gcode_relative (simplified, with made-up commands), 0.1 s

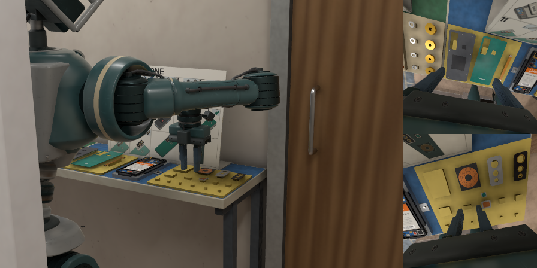R 422 -152 46, 1 0 -100, 3 -100 0, 30. L 426 261 118, 0 0 -100, 1 -100 0, 110. Base. Camera -867 -924 527, 84 48 -25, 49 -87 -1

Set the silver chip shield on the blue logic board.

T1 G91 G1 X-0.5 Y-8.9 Z-2.2
